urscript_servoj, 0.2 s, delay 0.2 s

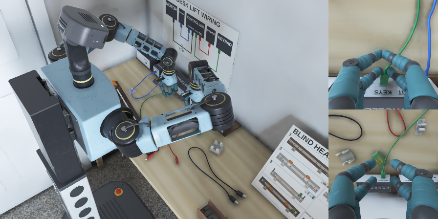R joints 107 30 -112 99 102 -74 -26, 467 -99 151, 0 0 -100, 0 100 0, 23, tips 19 -20 131, 19 20 131, -19 20 131, -19 -20 131. L joints 93 29 -117 82 -83 66 142, 511 145 39, -2 0 -100, 0 100 0, 0, tips 18 4 130, 19 -7 130, -19 -8 131, -19 14 131. Torso joints 659. Base. Camera -211 -781 1142, 42 55 -72, 80 -60 0
servoj([1.8597, 0.5290, -1.9634, 1.7252, 1.7865, -1.2950, -0.4555]) # right
rq_move(202) # right
set_thumb([0.019, -0.020, 0.131]) # right
set_index([0.019, 0.020, 0.131]) # right
set_middle([-0.019, 0.020, 0.131]) # right
set_ring([-0.019, -0.020, 0.131]) # right
servoj([1.6172, 0.4992, -2.0407, 1.4397, -1.4483, 1.1483, 2.4742]) # left
rq_move(255) # left
set_thumb([0.018, 0.004, 0.130]) # left
set_index([0.019, -0.007, 0.130]) # left
set_middle([-0.019, -0.008, 0.131]) # left
set_ring([-0.019, 0.014, 0.131]) # left
set_torso([0.659])
set_base([0.000, 0.000, 0.0000])

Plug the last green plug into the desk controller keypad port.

servoj([1.8547, 0.5239, -1.9635, 1.7119, 1.7885, -1.2954, -0.4635]) # right
set_thumb([0.019, -0.019, 0.131]) # right
set_index([0.019, 0.020, 0.132]) # right
set_ring([-0.019, -0.021, 0.131]) # right
servoj([1.6075, 0.4812, -2.0323, 1.3894, -1.4414, 1.1494, 2.4443]) # left
set_thumb([0.018, -0.017, 0.116]) # left
set_index([0.019, 0.026, 0.106]) # left
set_middle([-0.019, 0.026, 0.106]) # left
set_ring([-0.019, -0.023, 0.108]) # left
set_base([0.000, 0.000, -0.0001])
